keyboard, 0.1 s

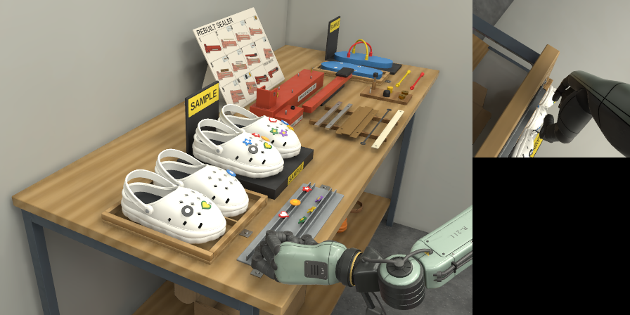R 96 619 803, -30 16 94, -95 4 -31, 21, tips 22 28 129, 23 84 130, 8 52 89, -13 48 79. Base. Camera 644, 1 47 88, 100 -2 0

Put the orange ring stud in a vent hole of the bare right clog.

> r3 w1 k3 q1 l2 x1
